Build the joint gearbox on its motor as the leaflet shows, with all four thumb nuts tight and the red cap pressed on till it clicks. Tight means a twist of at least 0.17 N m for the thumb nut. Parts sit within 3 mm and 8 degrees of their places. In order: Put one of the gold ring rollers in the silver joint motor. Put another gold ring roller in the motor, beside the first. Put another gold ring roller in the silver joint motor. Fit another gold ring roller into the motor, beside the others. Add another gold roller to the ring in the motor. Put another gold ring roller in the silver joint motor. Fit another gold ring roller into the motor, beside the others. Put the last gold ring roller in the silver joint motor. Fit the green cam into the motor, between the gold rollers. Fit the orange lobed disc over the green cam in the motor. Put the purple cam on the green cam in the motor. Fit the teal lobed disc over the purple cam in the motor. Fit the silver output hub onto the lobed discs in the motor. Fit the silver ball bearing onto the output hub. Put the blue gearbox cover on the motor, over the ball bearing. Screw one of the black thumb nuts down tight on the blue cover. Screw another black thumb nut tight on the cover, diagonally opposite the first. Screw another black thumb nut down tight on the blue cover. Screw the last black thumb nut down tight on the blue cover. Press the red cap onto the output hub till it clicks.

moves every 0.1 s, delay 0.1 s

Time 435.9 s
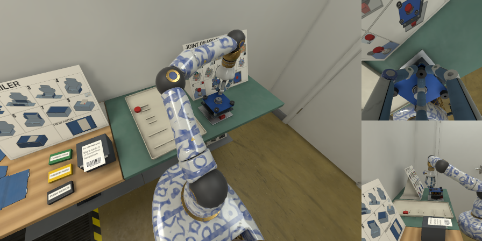C553 R558630397500600500566500425019t500482646i514509647m484508646e496578344

R499499499500556501500
R499499499500556500500i489494494m511493494e499513506
R499499499500555500500
R499500500500553500500e500510505
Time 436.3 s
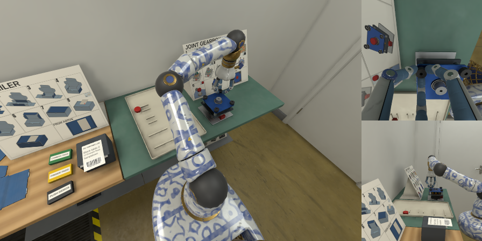C553 R558630397500600501487501401019t500482647i514508647m484508646e495584347

R500499500500542501500
R500499500500528500500
R500499500500514500500
Rt500508496i491496495m509493495
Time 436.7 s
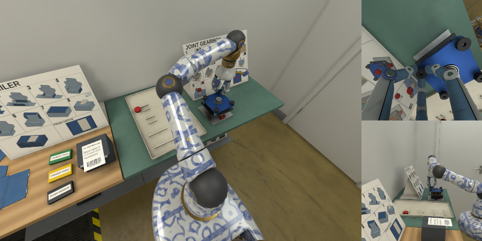C553 R558630397501600501430501429019t500482647i514508647m485508646e495587348

Rt500507497i493497496m507494496
R500499500500500500500i493497497
Rt500505498i495497498m506495497
R500499500500497500500t500502499i498499499m502498499
R500499500500493500500t500499500i500500499m499500500e500502501
